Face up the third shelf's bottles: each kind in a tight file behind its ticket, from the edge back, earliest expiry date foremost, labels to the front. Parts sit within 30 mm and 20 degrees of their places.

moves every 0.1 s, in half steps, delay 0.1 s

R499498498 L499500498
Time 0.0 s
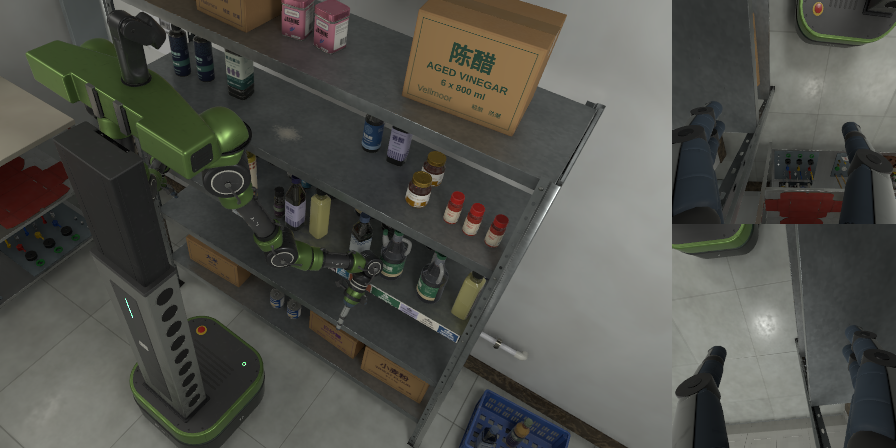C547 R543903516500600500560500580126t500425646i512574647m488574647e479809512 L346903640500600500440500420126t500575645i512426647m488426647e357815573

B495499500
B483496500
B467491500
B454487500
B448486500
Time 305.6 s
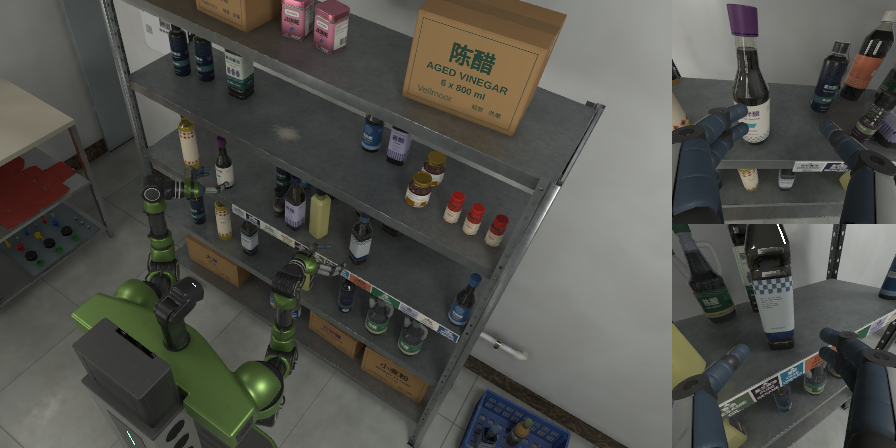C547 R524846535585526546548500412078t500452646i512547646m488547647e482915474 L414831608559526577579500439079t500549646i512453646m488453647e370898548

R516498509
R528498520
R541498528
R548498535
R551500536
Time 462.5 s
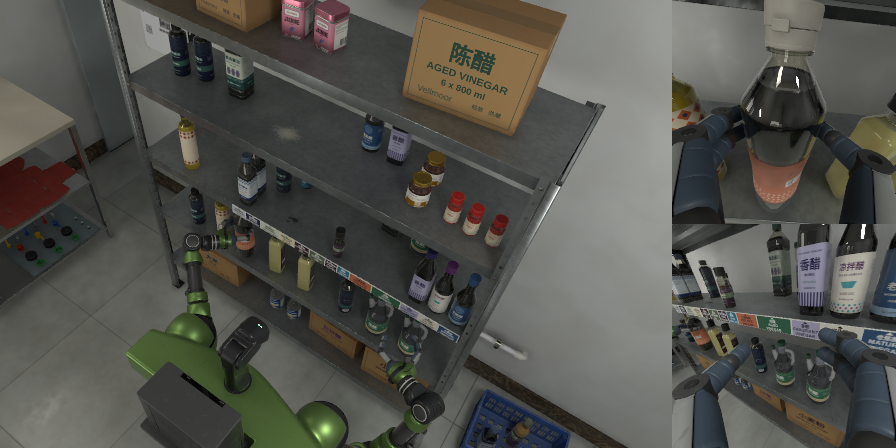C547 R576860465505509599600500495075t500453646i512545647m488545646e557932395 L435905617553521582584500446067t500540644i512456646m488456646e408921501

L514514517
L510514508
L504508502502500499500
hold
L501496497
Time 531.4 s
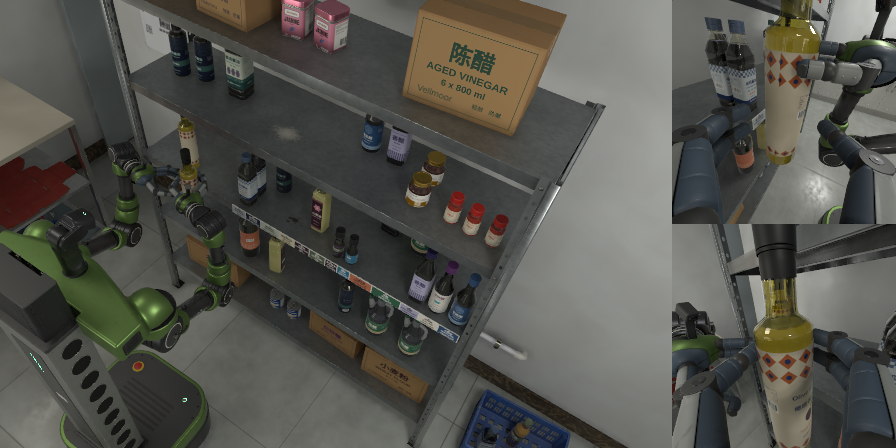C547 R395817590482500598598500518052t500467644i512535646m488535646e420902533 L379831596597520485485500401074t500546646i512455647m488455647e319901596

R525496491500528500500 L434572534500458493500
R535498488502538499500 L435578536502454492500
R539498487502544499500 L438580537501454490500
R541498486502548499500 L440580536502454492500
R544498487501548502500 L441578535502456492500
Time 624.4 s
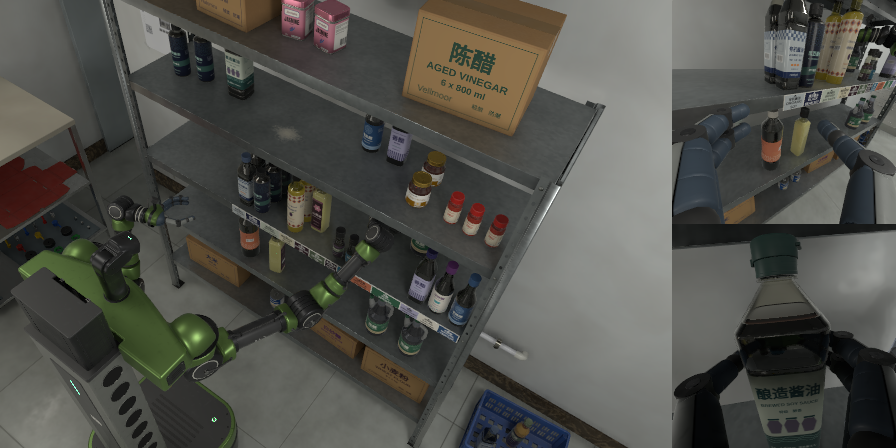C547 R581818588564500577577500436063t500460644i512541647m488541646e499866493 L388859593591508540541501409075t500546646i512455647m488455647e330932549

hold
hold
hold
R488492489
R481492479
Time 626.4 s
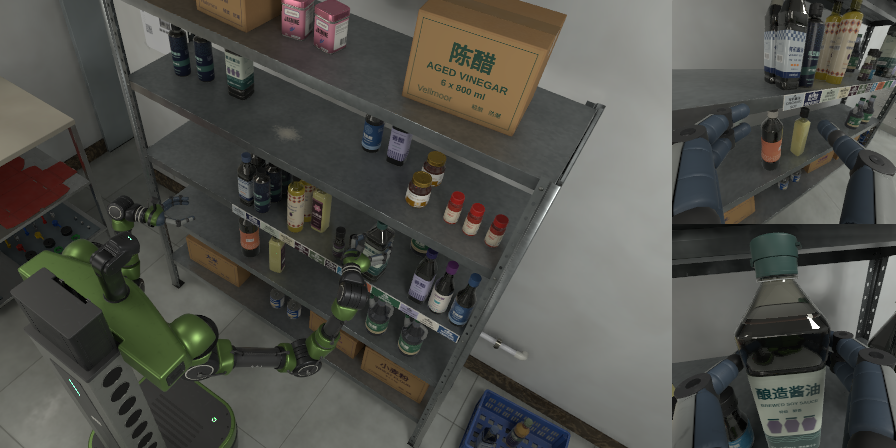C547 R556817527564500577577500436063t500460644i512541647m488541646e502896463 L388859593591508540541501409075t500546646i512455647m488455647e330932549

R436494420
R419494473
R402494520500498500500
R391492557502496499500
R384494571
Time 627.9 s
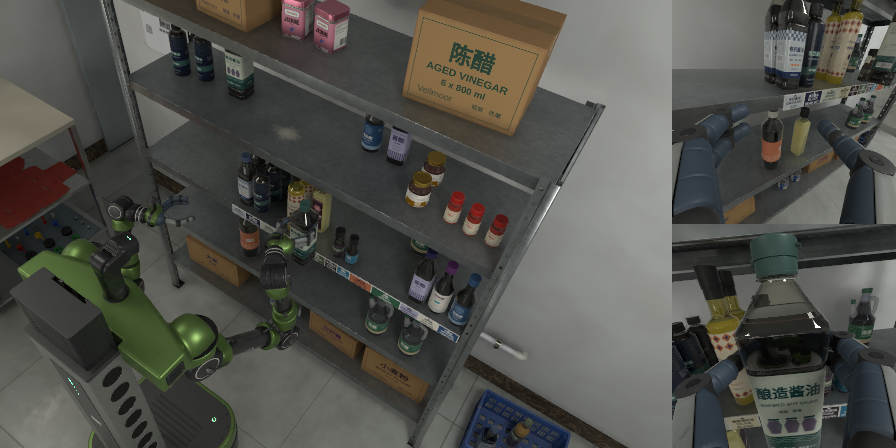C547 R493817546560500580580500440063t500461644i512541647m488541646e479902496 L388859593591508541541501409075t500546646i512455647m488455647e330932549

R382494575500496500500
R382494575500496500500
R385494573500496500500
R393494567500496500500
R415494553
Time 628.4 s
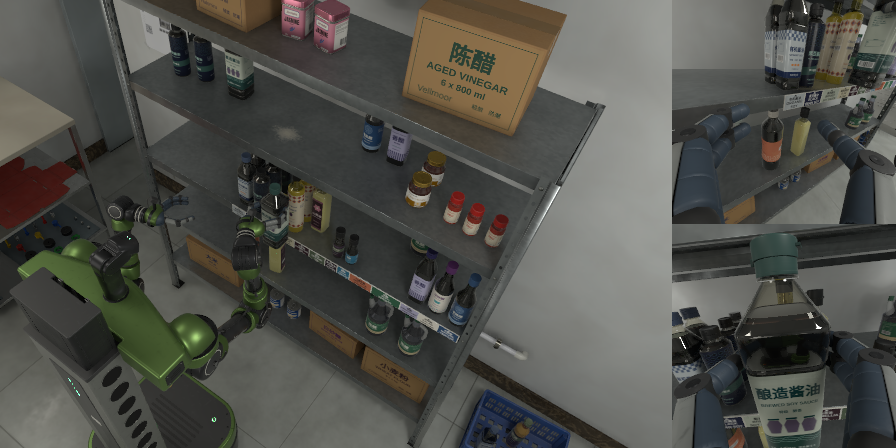C547 R468817563557500582582500443063t500460644i512541647m488541646e453902513 L387860593591508541541501409075t500546646i512455647m488455647e330932549

R440494536
R468494517502498499500
hold
hold
R499494496
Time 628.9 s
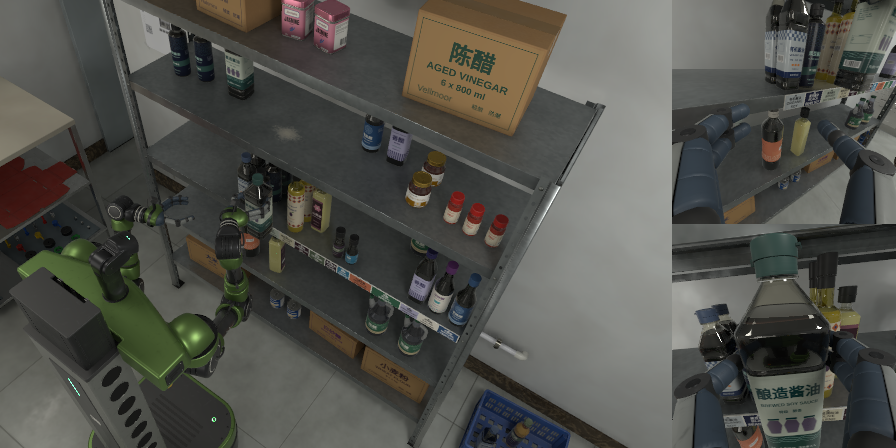C547 R456817572556500583583500444063t500460644i512541647m488541646e439902517 L387860593591508540541500409075t500546646i512455647m488455647e330932549

hold
hold
Rt500537489i500466491m500466491
R502496496
R504496495
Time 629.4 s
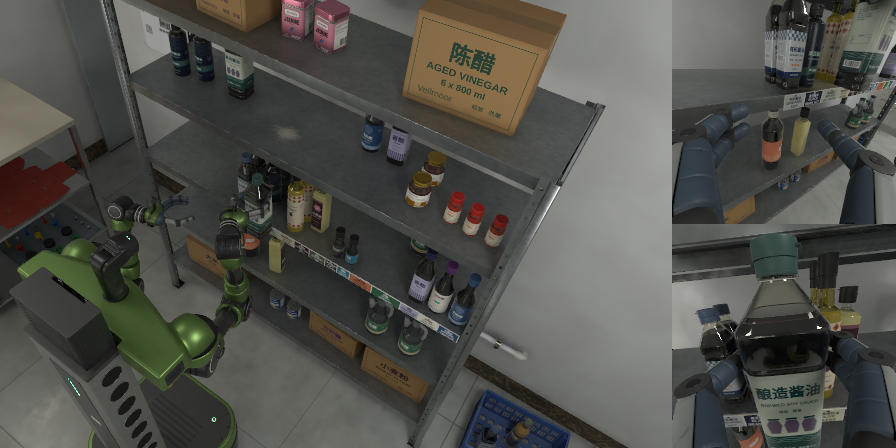C547 R456817572556500583583500444063t500460644i512541646m488540646e439902517 L387860593591508540541500409075t500546646i512455647m488455647e330932549

R504498495
hold
hold
hold
R504494502
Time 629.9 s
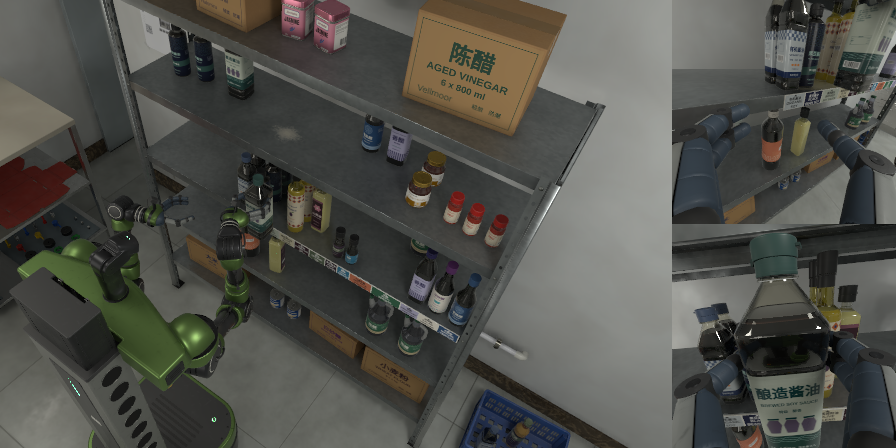C547 R456817572556500583583500444063t500460644i512541646m488540646e440903517 L387860593591508540541500409075t500546646i512455647m488455647e330932549

R511494509
R521494524
R528494534
R532494544
R532494544
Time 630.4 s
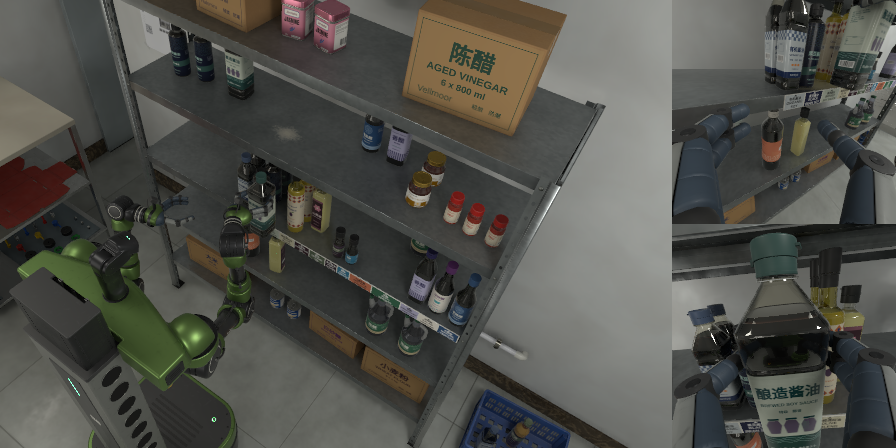C547 R459817575556500583583500444063t500460644i512541646m488540646e442903517 L387860593591508540541500409075t500546646i512455647m488455647e330932549

R531498542
R527502537
R523510530
R517516522
R511516512
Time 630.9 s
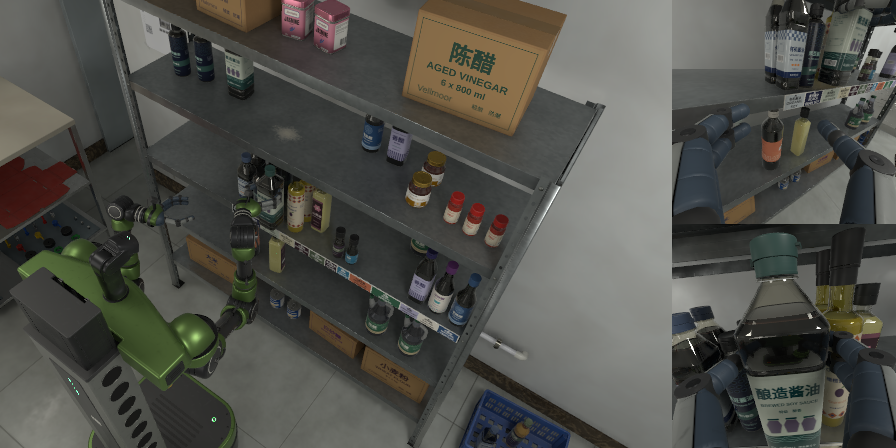C547 R465818585556500583583500444063t500460644i512541646m488540646e445903516 L387860593591508540541500409075t500546646i512455647m488455647e330932549

R505514504
R502506499
R501502497
hold
R499500496t500528494i500474495m500474495
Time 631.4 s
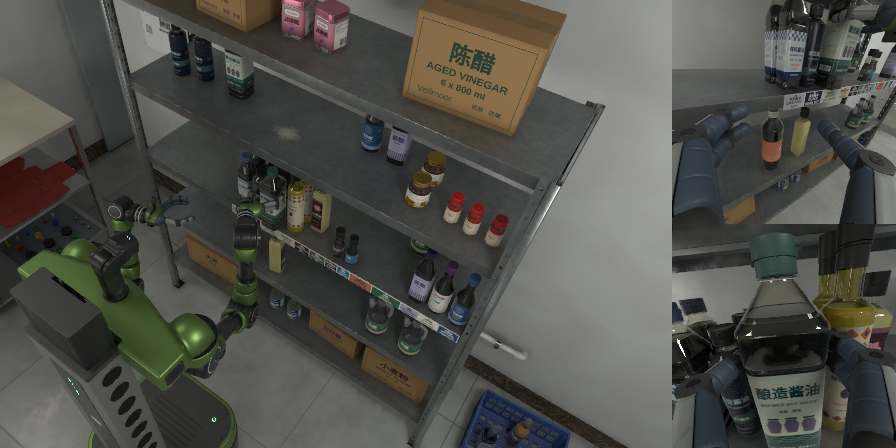C547 R467822587556500583583500444063t500460644i512541646m488540646e445906513 L387860593591508540541500409075t500546646i512455647m488455647e330932549

Rt500510499i500491499m500491499
Rt500499500i500501500m500501500
Rt500498500i500502500m500502500
Rt500498500i500502500m500503500
Rt500497500i500503500m500503500
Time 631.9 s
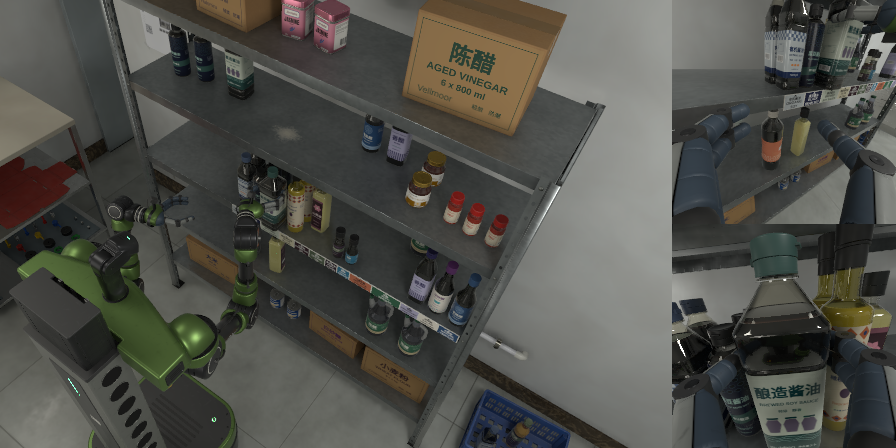C547 R467822587556499583583500444069t500457645i512544646m488543646e445906513 L387859593591508540541501409075t500546646i512455647m488455647e330932549

Rt500489500i500510500m500510500
Rt500489500i500511500m500510500
Rt500492501i500506500m500506500
Rt500498501i500501500m500501500
Ri500498500
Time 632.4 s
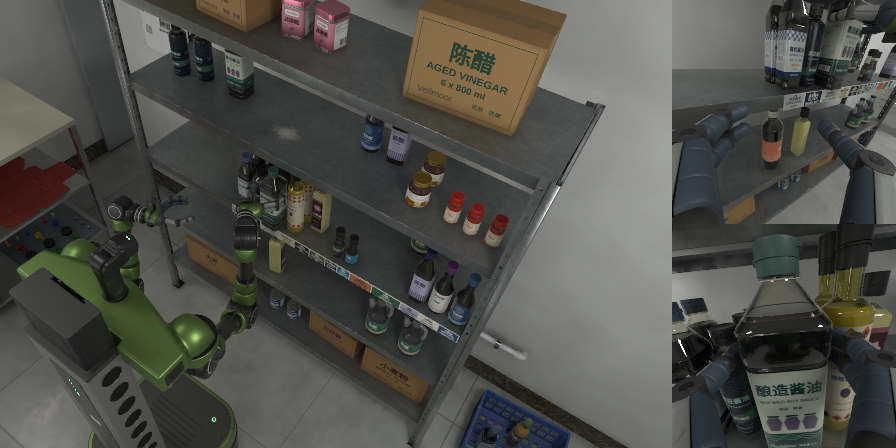C547 R467822587556500583583500444091t500446645i512554647m488553647e445906513 L387860593591508540541500409075t500546646i512455647m488455647e330932549

Rt500501500
hold
Ri500499500
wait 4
R503498498
hold
hold
hold
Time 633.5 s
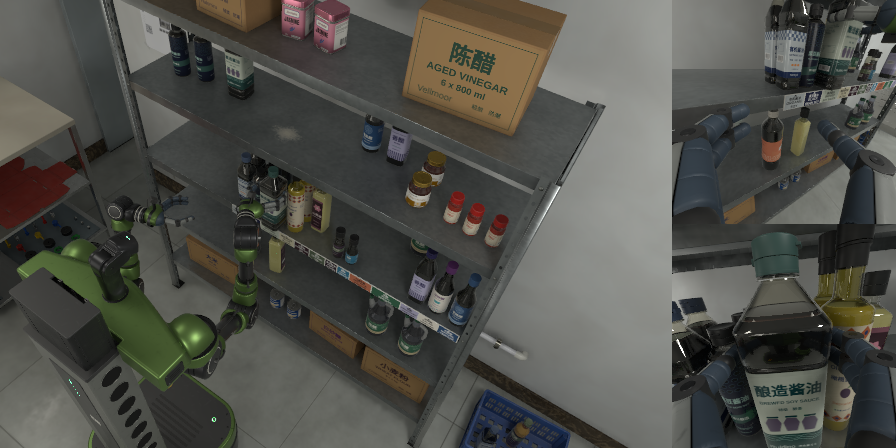C547 R467822587556500583583500444089t500447645i512552647m488553647e445906513 L387859593591508540541501409075t500546646i512455647m488455647e330932549

hold
R495498489
R488498479
R475498464
R466500450
R465502444
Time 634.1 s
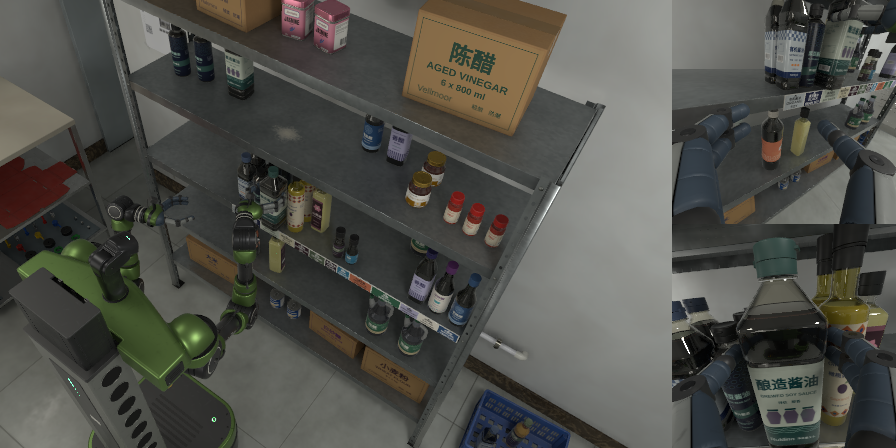C547 R465822584556500583583500444089t500447645i512552647m488553647e443907513 L387860593591508540541501409075t500546646i512455647m488455647e330932549

R468506449
R478514464
R487520477498502501500t500504500i500496500m500496500
R494524487t500512500i500488500m500488500
R498526494500502500500t500512500i500488500m500488500
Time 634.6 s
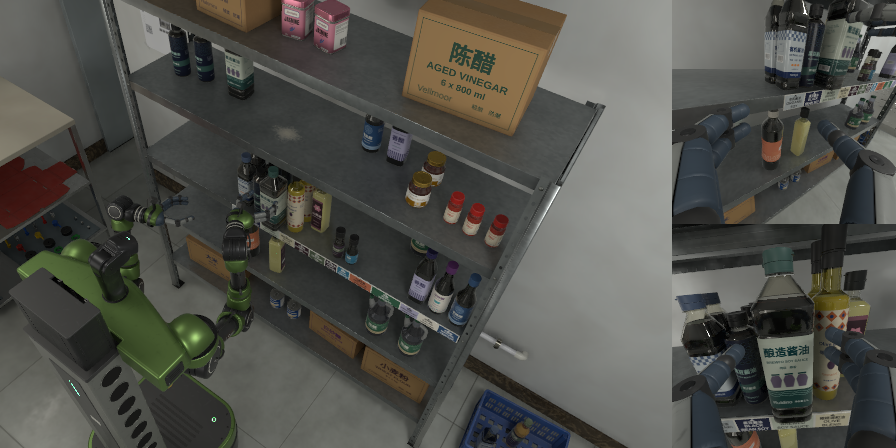C547 R459824576556500583583500444088t500447645i512552647m488552647e441910511 L387859593591508540541501409075t500546646i512455647m488455647e330932549

R499528496t500512500i500488500m500488500
R501528497t500512500i500488500m500488500
R501528497t500512500i500488500m500488500
R501528497t500512500i500488500m500488500
R501528497500502500500t500512500i500488500m500488500
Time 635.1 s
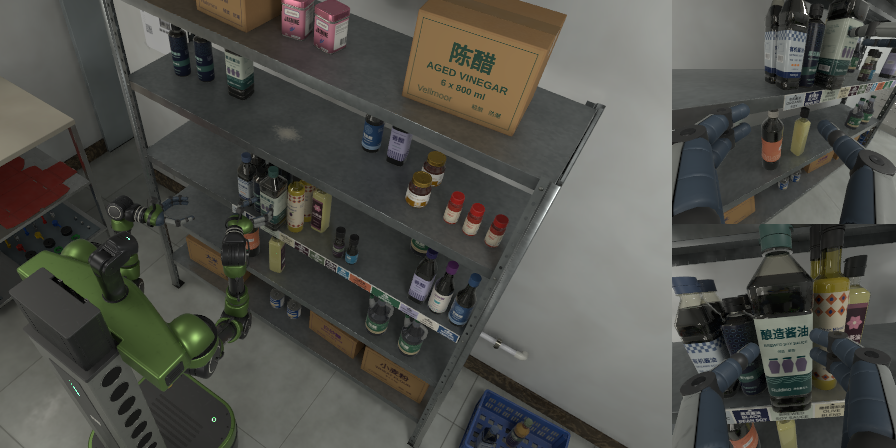C547 R459830575557500582582500443052t500466646i512534647m488534647e439915507 L387859593591508540541501409075t500546646i512455647m488455647e330932549

R501528497t500512500i500488500m500488500
R501528497t500505499i500496499m500496499
R501528497t500516494i500487496m500487496
R501528497t500503499i500498499m500498499
R499528496t500514495i500489497m500489497
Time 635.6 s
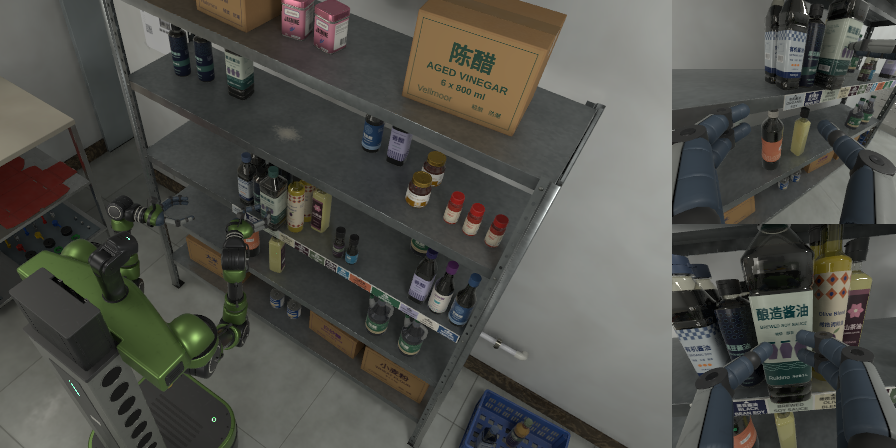C547 R459837575558500582582500442023t500481644i512520646m488521646e437921502 L387859593591508540541501409075t500546646i512455647m488455647e330932549

R499528496500502500500t500495503i500502502m500502502
R499528496t500504499i500496500m500496500
R501528497t500492503i500504502m500504502
R501528497t500495502
R501528497
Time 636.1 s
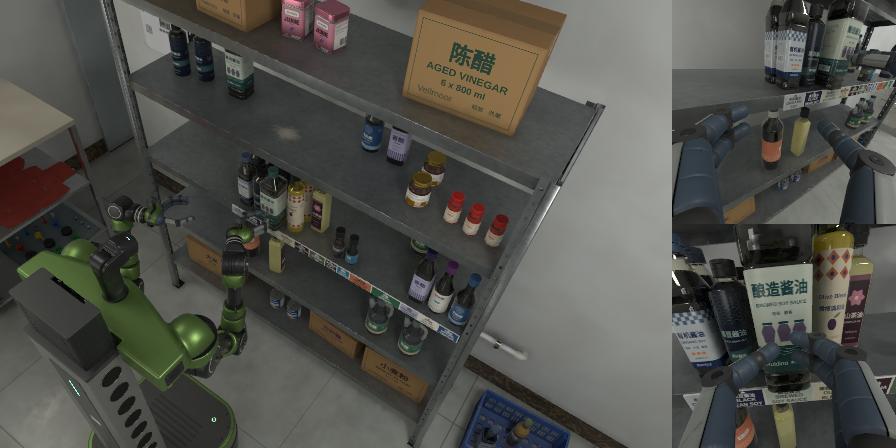C547 R459843575558500581581500442011t500487643i512515645m488515645e435925496 L387859593591508540541501409075t500546646i512455647m488455647e330932549

R501528497
R501528497
R501530497500502500500
R501528497
R501528497
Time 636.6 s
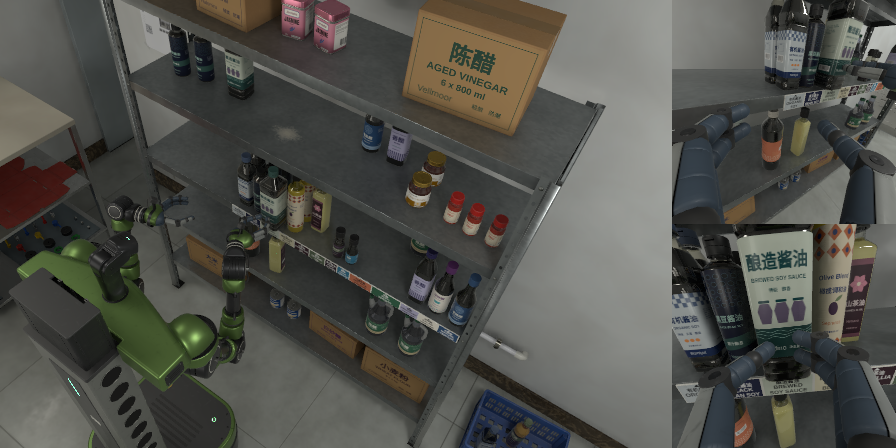C547 R459849575558500581581500442019t500481645i512518646m488518646e434930490 L387859593591508540541501409075t500546646i512455647m488455647e330932549

R501528497
R501528497
R503524501
R506520506
R511514512
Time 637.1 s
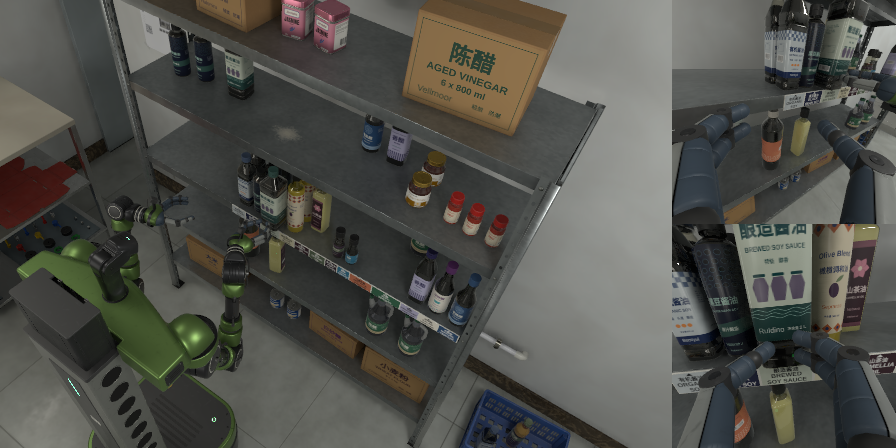C547 R459855575559500581581500441020t500481645i512518646m488518646e432933484 L387859593591508540541501409075t500546646i512455647m488455647e330932549

R515508519
R516502523
R517498525
R521498527500502500500
R525500529
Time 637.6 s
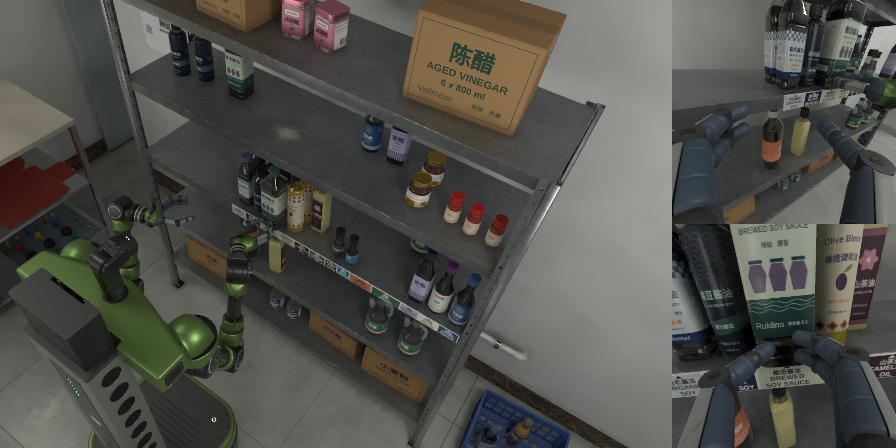C547 R461857579559500581581500441020t500481645i512518646m488518646e433933484 L387859593591508540541501409075t500546646i512455647m488455647e330932549

R523500528m500500501
R522500526
R516500520t500499500
R513500515
hold
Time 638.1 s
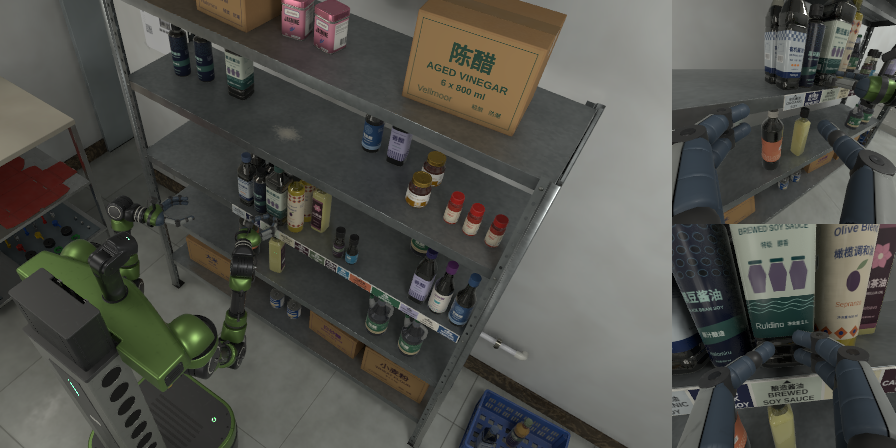C547 R465857584560500580580500440020t500481645i512518646m488518646e435931487 L387859593591508540541501409075t500546646i512455647m488455647e330932549

R506498506
hold
Rt500500501
hold
hold
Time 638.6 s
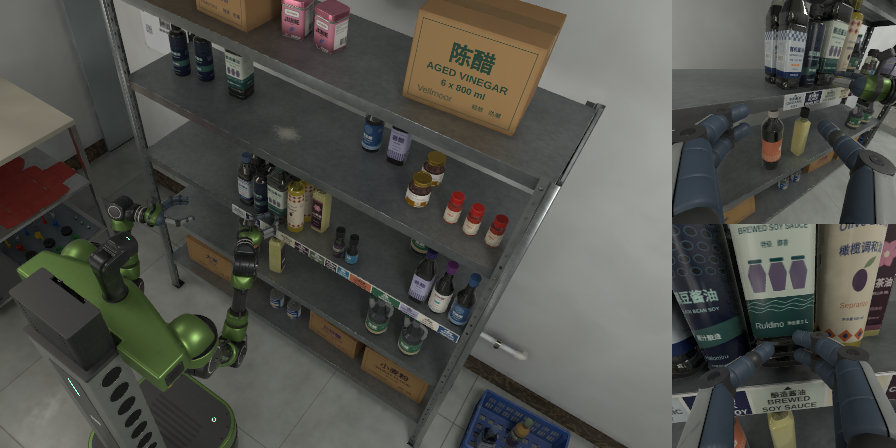C547 R466857586560500580580500440020t500480646i512518646m488518647e435931488 L387860593591508540541500409075t500546646i512455647m488455647e330932549

hold
R495498489
R488496479t500501499
R483490463
R485488450499500503500
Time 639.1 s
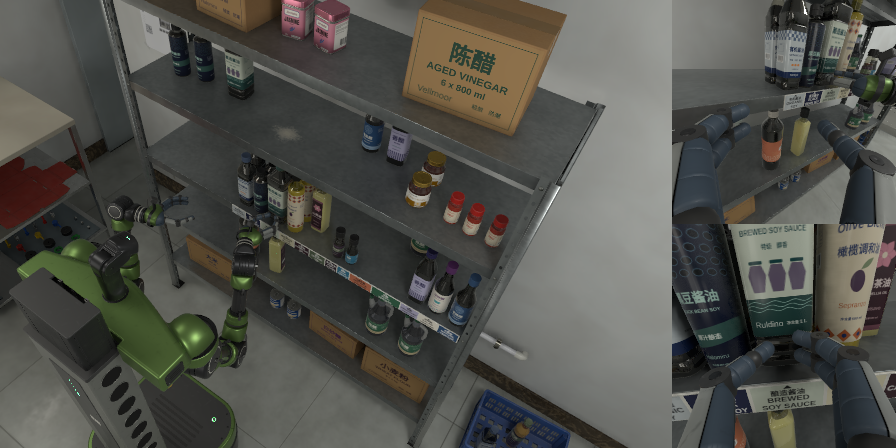C547 R466857585560500580580500440020t500481646i512518646m488518647e435931487 L387859593591508540541500409075t500546646i512455647m488455647e330932549

R506500438498500504500
R533518432496502505500t500495500i500504500m500504499
R560544428493504504500t500487500i500513500m500512499
R576562427493504504500t500479500i500521500m500520499
R585574426492504506500t500474500i500526500m500526500
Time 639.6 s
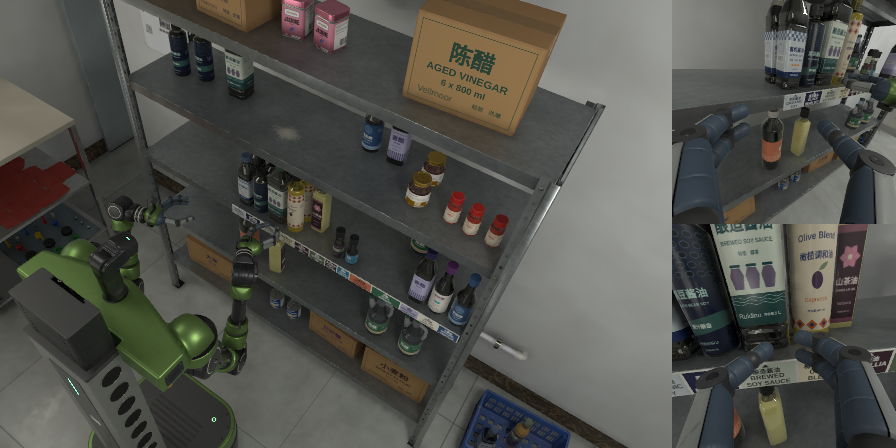C547 R468859573560503580580500440027t500477645i512521646m488521646e436934481 L387859593591508540541501409075t500546646i512455647m488455647e330932549

R588576426493504507500t500473500i500528500m500528500
R589576428493504507500t500473500i500528500m500528500
R587576429493504507500
R587578429492504506500
R586576427492504506500
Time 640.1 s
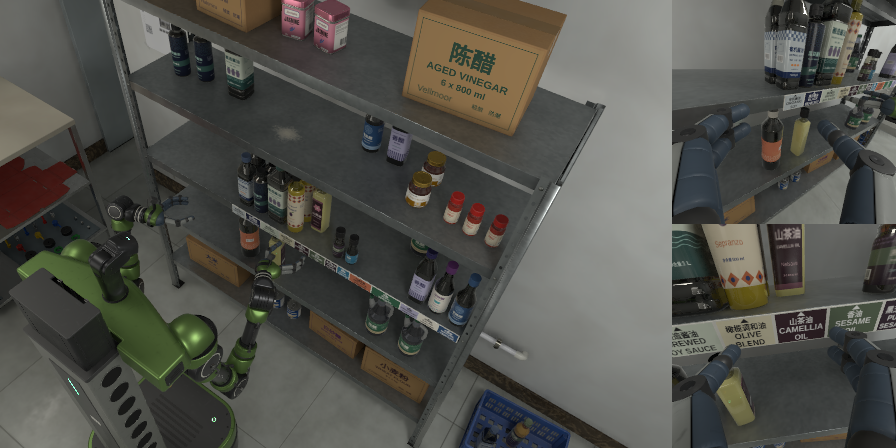C547 R487876558562510578578501438103t500439646i512560647m488559647e438940463 L387859593591508540540501409075t500546646i512455647m488455647e330932549

R588576426492504506500
R589576428493506507500
R587578429493506507500
R587578429493506507500
R586576427492504506500
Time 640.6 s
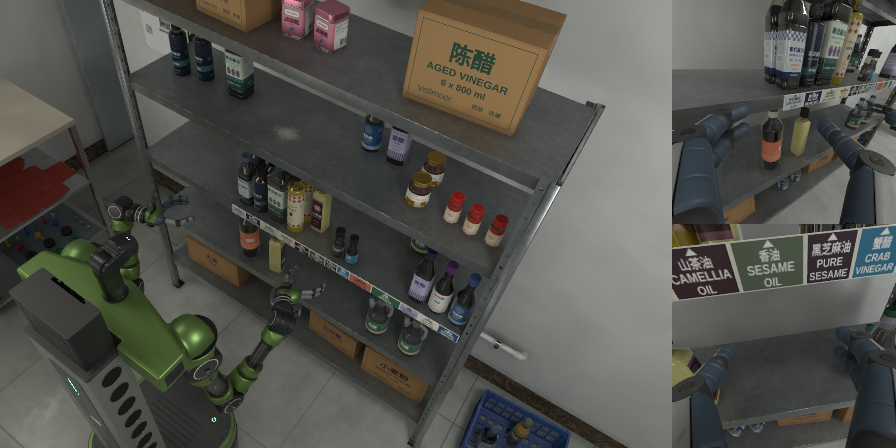C547 R507894541563518575576501436110t500436646i512563647m488563646e435943449 L387859593591508540541501409075t500546646i512455647m488455647e330932549

R586576427492504506500
R586576427493504507500
R587576429493504507500
R587576429493504507500
R587576429492504506500
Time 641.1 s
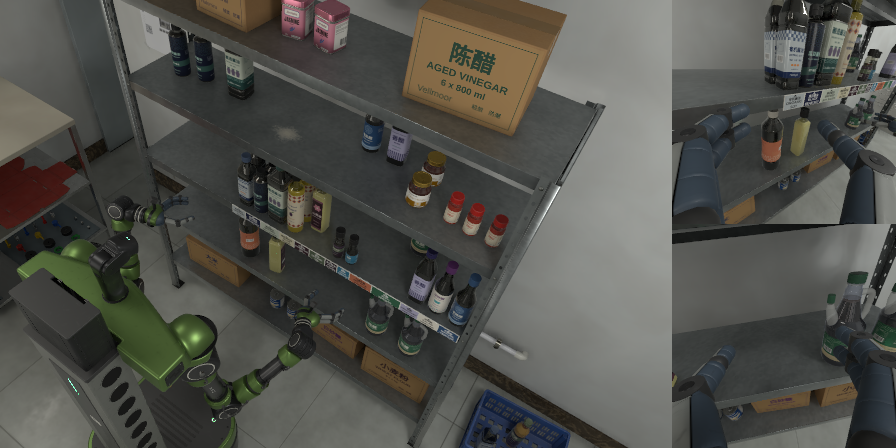C547 R524909527564525573575501434110t500436646i512563647m488563646e436943446 L387859593591508540541501409075t500546646i512455647m488455647e330932549

R587578429492506506500
R587576429492506506500
R583568441493504507500
R578560455494504506500
R562540477
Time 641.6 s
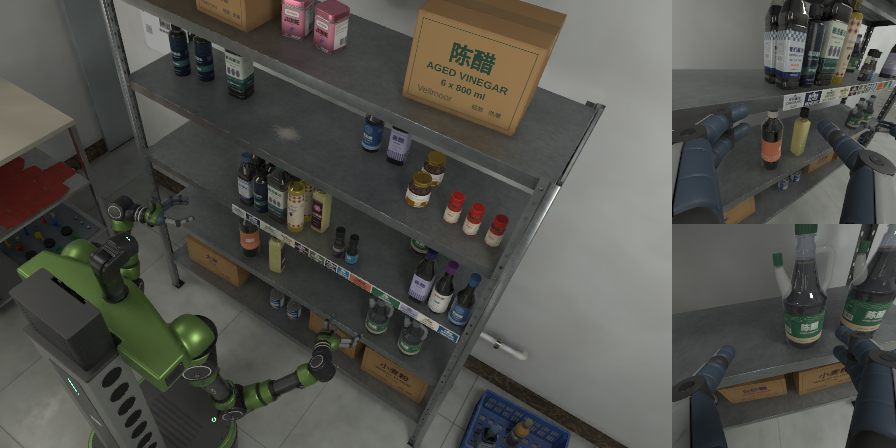C547 R543926513565531570573500432110t500436646i512563647m488563646e442942445 L387859593591508540541501409075t500546646i512455647m488455647e330932549

R544524494497502502500
R524508503
R511502502
hold
hold
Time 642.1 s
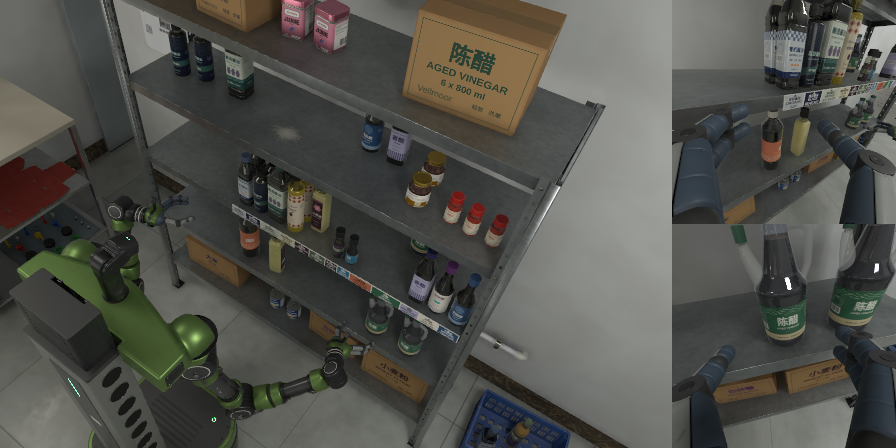C547 R553932511565534568572500431110t500436646i512563647m488563646e449940446 L387859593591508540541501409075t500546646i512455647m488455647e330932549

hold
hold
hold
R497498502
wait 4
R506500506
